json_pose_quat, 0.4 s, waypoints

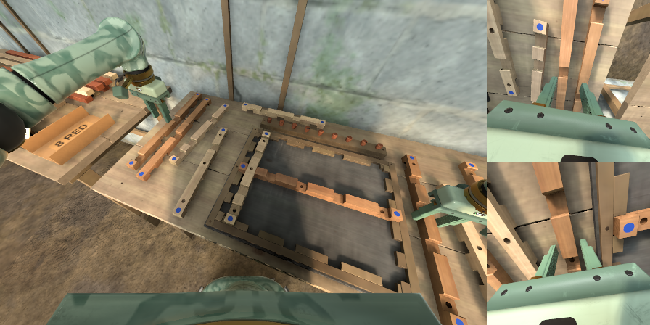R 316 -498 10, 0 0 -100, 35 94 0, 43. L 628 276 103, 0 0 -100, 45 89 0, 44. Base. Head 0 54. Camera 182 0 453, 59 0 -81, 0 -100 0
{"right": {"position": [0.316, -0.498, 0.010], "rotation": [0.001, 0.178, 0.984, -0.001], "gripper": 0.043}, "left": {"position": [0.628, 0.276, 0.103], "rotation": [0.003, 0.232, 0.973, -0.002], "gripper": 0.044}, "base": [0.000, 0.000, 0.000], "head": [0.000, 0.943]}

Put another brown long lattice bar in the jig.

{"right": {"rotation": [0.002, 0.178, 0.984, -0.001], "gripper": 0.000}, "left": {"position": [0.629, 0.275, 0.103], "rotation": [0.002, 0.231, 0.973, -0.001]}, "base": [0.000, 0.000, 0.001], "head": [-0.003, 0.945]}
